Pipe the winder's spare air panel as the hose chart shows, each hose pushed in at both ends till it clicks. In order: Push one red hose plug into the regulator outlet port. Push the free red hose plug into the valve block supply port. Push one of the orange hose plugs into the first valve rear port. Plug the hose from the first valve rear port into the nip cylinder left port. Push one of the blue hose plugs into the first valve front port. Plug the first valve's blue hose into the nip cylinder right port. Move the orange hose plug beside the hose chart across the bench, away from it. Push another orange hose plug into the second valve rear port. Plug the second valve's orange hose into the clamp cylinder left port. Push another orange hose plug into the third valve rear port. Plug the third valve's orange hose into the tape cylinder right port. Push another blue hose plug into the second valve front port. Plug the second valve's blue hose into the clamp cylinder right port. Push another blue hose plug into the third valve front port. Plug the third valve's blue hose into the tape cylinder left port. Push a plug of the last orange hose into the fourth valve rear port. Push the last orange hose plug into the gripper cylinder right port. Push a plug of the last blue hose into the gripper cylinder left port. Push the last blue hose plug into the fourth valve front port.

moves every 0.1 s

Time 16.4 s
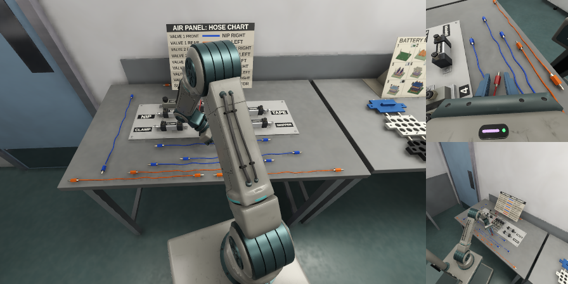C550 R516660374575564483478500402030e500553338

R501514500
R500511500
R499506500
R500503500500500500470
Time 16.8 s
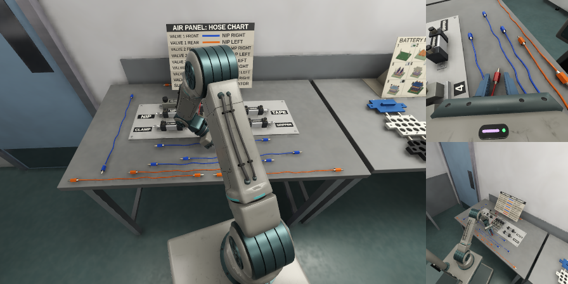C550 R516664374575564483478500402030e499555340

hold
hold
hold
hold
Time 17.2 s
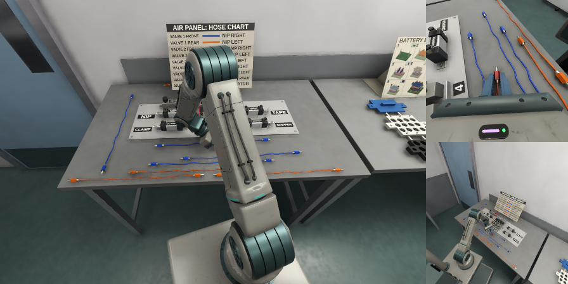C550 R516664374575564483478500402013e499555341

hold
R501502501501499501510
R501502501501499501509
R501502500500500500500
hold
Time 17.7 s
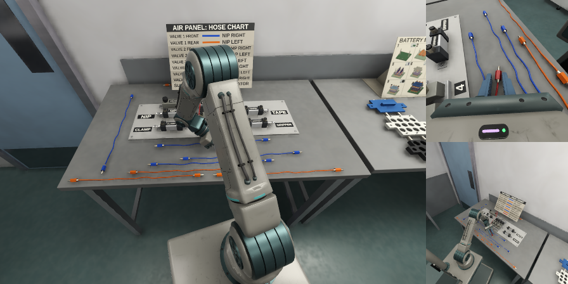C550 R516664374575564484479500402022e499555340

R501501499
R501500499
R502499499
R503499499
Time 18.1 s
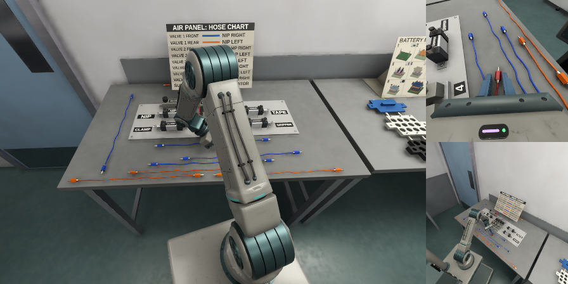C550 R517664374575564484479500402022e499555340

R503500499
R502502499
R501502500
hold
R501502500500500500478
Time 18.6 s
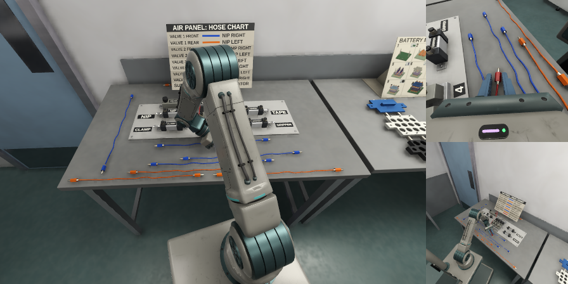C550 R517664374575564483479500402022e499555340

hold
hold
hold
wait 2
R498487504501501502500
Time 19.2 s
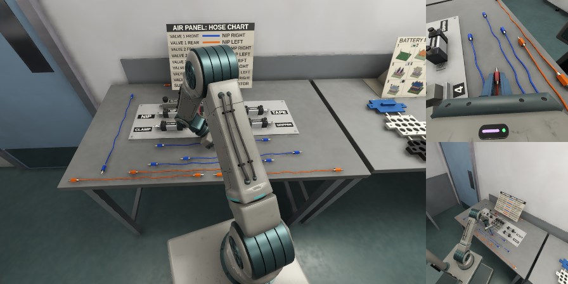C550 R517664374575564483479500402013e499555340

R496472507502503504500
R495456510503508510500
R494449511505514516500
R494445513507519521500
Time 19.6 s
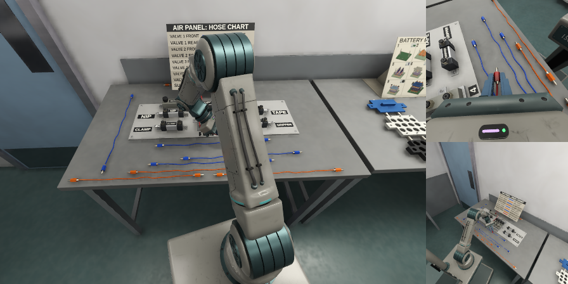C550 R515649377564574479469501405013e507545333

R495446514510521523500
R496450515512521523500
R496453516514521522500
R497457517515521521500
